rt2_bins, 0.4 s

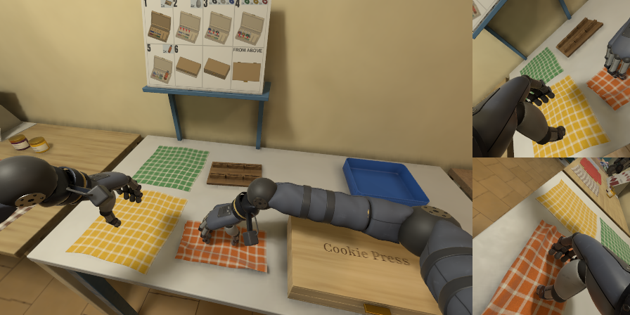R 448 55 24, -2 0 -100, 11 99 0, 60, tips 15 9 124, 21 85 125, 4 85 125, -12 85 122, -28 86 109. L 436 274 173, 1 -1 -100, -98 21 -1, 55, tips 15 -12 124, 21 -82 125, 4 -82 126, -12 -82 122, -28 -84 110. Base. Head 1 38. Camera 136 2 574, 79 2 -62, 3 -100 0

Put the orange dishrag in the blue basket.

0 128 128 124 128 128 128 93 128 128 128 128 128 128 128 128 128 128 128 128 128 128 128 128 128 128 128 128 128 108 128 128 128 128 128 128 128 128 128 128 128 128 128 128 128 128 128 128 128 128
